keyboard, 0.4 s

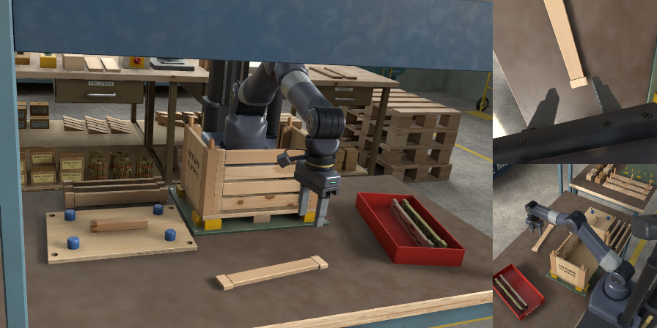R 200 506 1090, 0 100 0, -49 0 87, 52. Base. Camera 635, 3 34 94, 99 -10 0

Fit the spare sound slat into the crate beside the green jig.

> d1 f71 s2 x1
